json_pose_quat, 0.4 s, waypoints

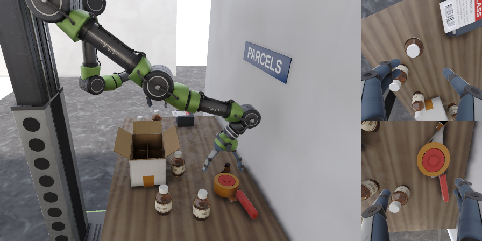R 623 -274 162, 0 0 -100, 100 0 0, 126, tips 0 -75 146, 12 74 147, -12 74 147. L 394 386 172, 6 -3 -100, 90 -44 7, 86, tips 0 52 145, 12 -51 147, -12 -51 147. Base. Camera 340 -1038 744, 13 89 -43, 99 -13 3
{"right": {"position": [0.623, -0.274, 0.162], "rotation": [0.001, -0.707, -0.707, 0.001], "gripper": 0.126, "thumb": [0.000, -0.075, 0.146], "index": [0.012, 0.074, 0.147], "middle": [-0.012, 0.074, 0.147]}, "left": {"position": [0.394, 0.386, 0.172], "rotation": [0.031, 0.848, 0.528, 0.018], "gripper": 0.086, "thumb": [0.000, 0.052, 0.145], "index": [0.012, -0.051, 0.147], "middle": [-0.012, -0.051, 0.147]}, "base": [0.000, 0.000, 0.000]}

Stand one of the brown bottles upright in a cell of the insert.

{"right": {"rotation": [0.001, -0.707, -0.707, 0.000]}, "left": {"position": [0.387, 0.417, 0.148], "rotation": [0.030, 0.825, 0.565, 0.019]}}
